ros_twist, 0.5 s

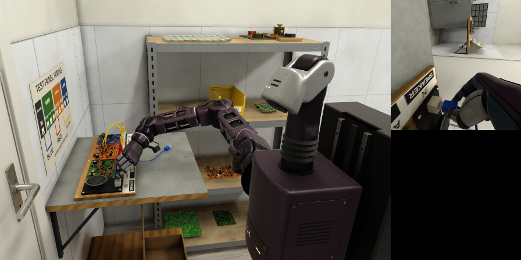R 438 -425 925, 74 11 -66, -7 99 9, 3, tips 13 29 103, 13 51 105, 5 38 53, -8 36 47, -18 35 43. Base. Camera 335 477 1434, -16 -91 -37, -99 16 2

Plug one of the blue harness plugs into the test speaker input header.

twist: {linear: {x: 0.001, y: -0.006, z: -0.016}, angular: {x: 0.20, y: 0.01, z: 0.01}}
gripper: {position: 0.000}
thumb: {thumb_x: 0.000, thumb_y: -0.002, thumb_z: 0.001}
index: {index_x: 0.001, index_y: -0.002, index_z: -0.002}
middle: {middle_x: 0.000, middle_y: 0.000, middle_z: 0.000}
ring: {ring_x: 0.000, ring_y: 0.000, ring_z: 0.000}
little: {little_x: 0.000, little_y: 0.000, little_z: 0.000}
cmd_vel: {linear: {x: 0.000, y: 0.000}, angular: {z: 0.000}}
